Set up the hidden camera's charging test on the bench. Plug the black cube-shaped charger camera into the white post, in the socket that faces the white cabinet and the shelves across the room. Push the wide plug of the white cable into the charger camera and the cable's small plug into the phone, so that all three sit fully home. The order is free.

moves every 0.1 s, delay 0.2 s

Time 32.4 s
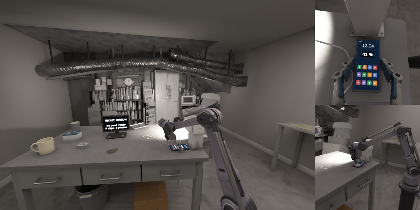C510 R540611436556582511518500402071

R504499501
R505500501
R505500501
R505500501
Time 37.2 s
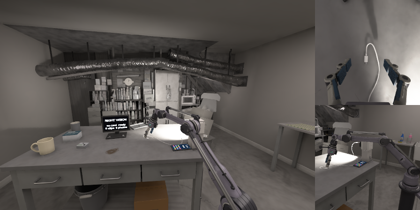C510 R477605472468593516546500589088

hold
R499501499500500500460
R498502499500500500460
R498504499500500500460
R498504500500500500460
R497504499500500500482
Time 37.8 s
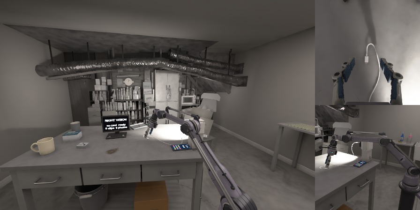C510 R476605472468593517547500589059

R497504499
R498504499
R499504500
R500504500
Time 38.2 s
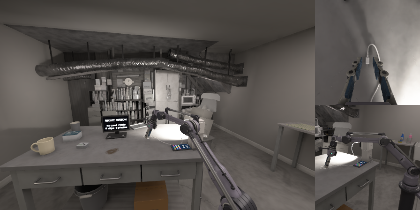C510 R475607472468593517547500589030

R500505500
R500505500
R500504500
R500504500
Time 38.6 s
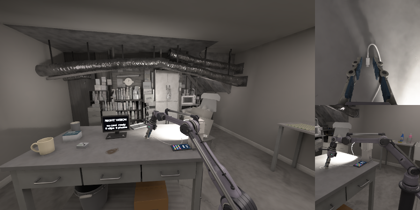C510 R475609472468593517547500589030

R500500500
hold
hold
hold
hold
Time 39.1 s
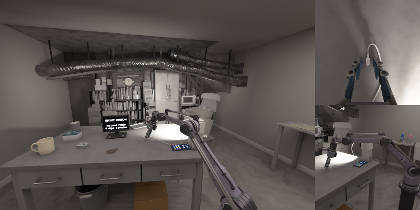C510 R475610472468593517547500589030

hold
R500500500500500500470
hold
hold
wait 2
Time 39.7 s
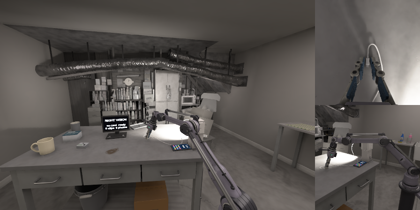C510 R475610472468593517547500589011

hold
R501492500
R504485496500499500500
R515487483500493500500
R526494470500486500500
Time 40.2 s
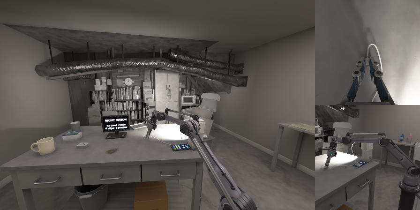C510 R475608472468593516546500589010

R532499462500483500500
R534500460500482500500
R535501459499481500500
R535501460499481499500
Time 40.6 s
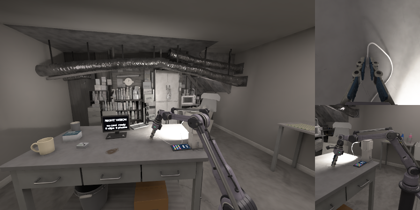C510 R487605458465593511528499596010

R534501460499481499500
R535501461500482499500
R536504465500484500500
R535507472499486500500
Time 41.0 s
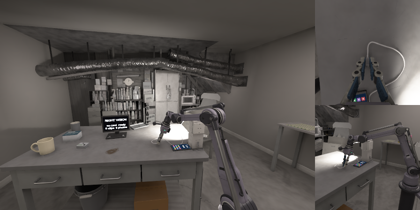C510 R502606441464593500500500600010

R530508485499492500500
R523507497
R515504502
R509501502
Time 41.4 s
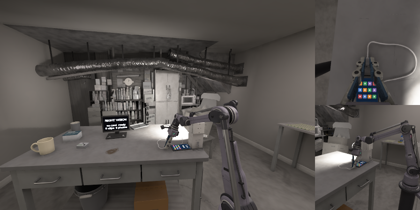C510 R516609431464593495484500599010

R504500502500500499500
R501500501
hold
hold
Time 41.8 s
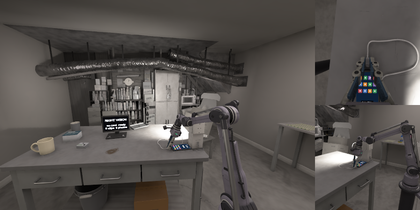C510 R519609432465593494484500599010

hold
R501500501
R503500502
R505500502
R505500501
R506500501
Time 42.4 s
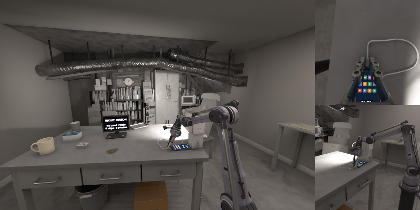C510 R520609433465593494484500599010

R506500501
R507501502
R509500503
R512500503
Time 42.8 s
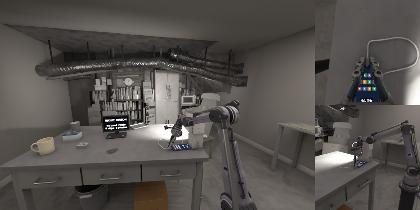C510 R521609433464593494483500599010

R500500501500500498500
hold
hold
hold
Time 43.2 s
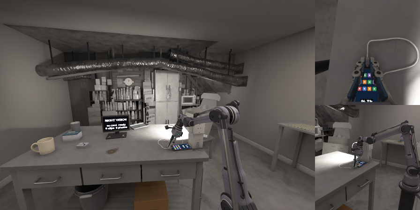C510 R522609433463593493483500599011

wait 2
R501500500
R503500501501501499500
R506500501
R508500502
R510500502500500499500
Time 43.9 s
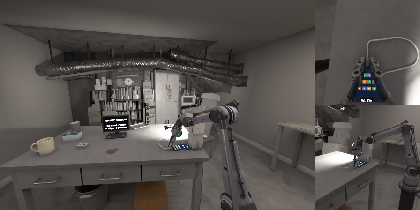C510 R521610433464593494483500599010

R512500502
R514500503
R500500500500500500500
hold
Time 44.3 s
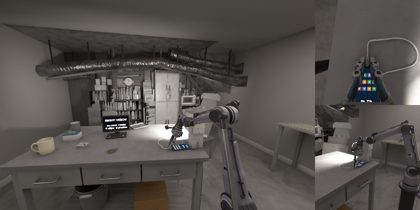C510 R522609433462592493483500598011

R498500500500500499500
hold
hold
hold
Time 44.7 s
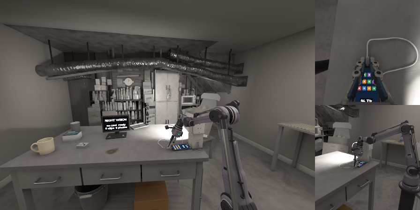C510 R522609433462592493483500599011

R501500500
R502500500
R504500500
R505501501
R507501501
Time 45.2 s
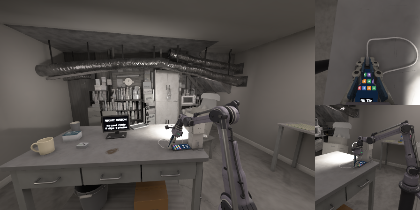C510 R522609433462592493483500598011

R509501501
R510501502
R512501502
R514501502
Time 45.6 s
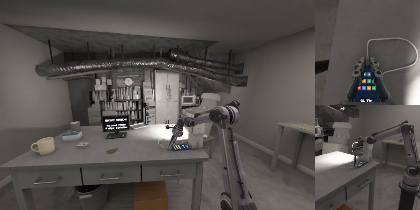C510 R522609433460591493482500598011

R516501503
R516501503
hold
hold
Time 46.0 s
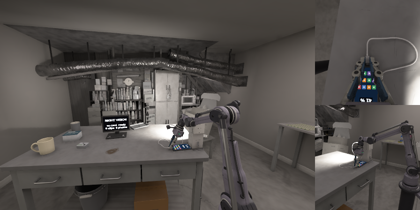C510 R523609433459591493482500598011

hold
hold
R514502502
R516503502
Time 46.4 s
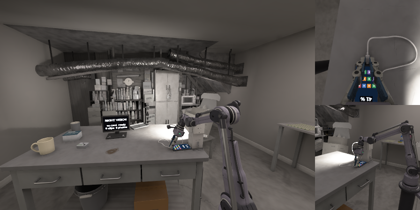C510 R524609433459591493482500598010

R518503503
R519503503
R521503503
R501500500500500500500
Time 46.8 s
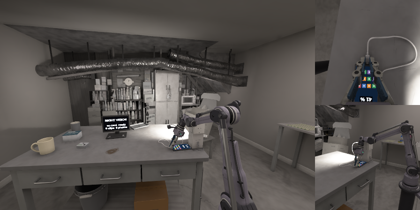C510 R524609433457590493482500598010

hold
hold
hold
hold
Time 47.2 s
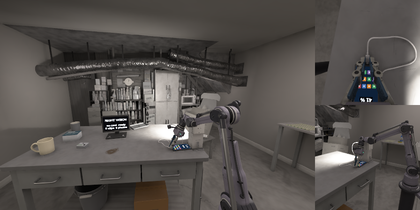C510 R524609433456590492482500598010

R497500500500500498500
R494500499500500497500
R489500498501500496500
R488500497501501495500
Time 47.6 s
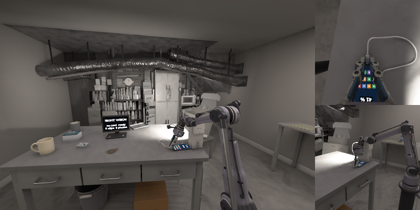C510 R523609433459591492482500598010

R490500497501501496500
R493501498501500497500
R495502499
R498502500
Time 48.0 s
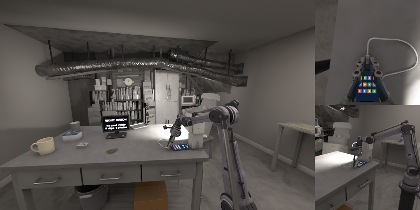C510 R519609432464593494483500598010

hold
hold
hold
R500500500499500500520
hold
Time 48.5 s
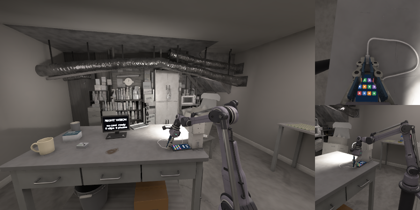C510 R518610432465593494482499598010

R500500501500500500500
hold
R500500500
hold
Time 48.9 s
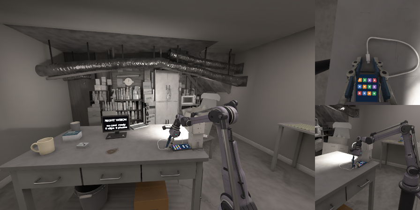C510 R518610432465593493482500598030

hold
hold
hold
hold
